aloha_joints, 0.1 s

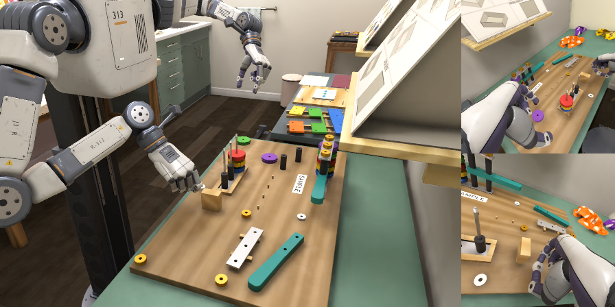R joints 0 36 -58 139 -17 -93 87, 320 -108 81, 7 20 -98, 93 -36 0, 8, tips 18 31 106, 18 62 108, 7 46 63, -10 43 56, -22 42 50. L joints 79 98 -92 132 108 -41 0, 354 265 253, -21 -37 -91, -87 50 0, 41, tips 15 -9 124, 15 -85 126, 6 -43 74, -10 -40 66, -21 -39 60. Torso joints 799. Base. Camera 687 -747 567, -32 83 -46, 93 36 -1
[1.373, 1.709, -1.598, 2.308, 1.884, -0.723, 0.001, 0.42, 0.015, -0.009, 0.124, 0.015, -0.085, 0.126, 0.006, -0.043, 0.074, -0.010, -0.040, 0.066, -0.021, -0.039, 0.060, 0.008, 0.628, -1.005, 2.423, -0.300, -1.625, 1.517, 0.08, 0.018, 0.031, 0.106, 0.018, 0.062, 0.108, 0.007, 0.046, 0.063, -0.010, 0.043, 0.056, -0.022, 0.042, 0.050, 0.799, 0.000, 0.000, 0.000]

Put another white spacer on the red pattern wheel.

[1.373, 1.709, -1.598, 2.307, 1.885, -0.723, 0.000, 0.42, 0.015, -0.008, 0.125, 0.015, -0.086, 0.126, 0.006, -0.043, 0.074, -0.010, -0.040, 0.066, -0.021, -0.039, 0.060, 0.117, 0.558, -0.994, 2.415, -0.196, -1.657, 1.395, 0.00, 0.018, 0.036, 0.104, 0.019, 0.055, 0.105, 0.007, 0.046, 0.062, -0.010, 0.043, 0.056, -0.022, 0.042, 0.050, 0.799, 0.000, 0.000, 0.000]
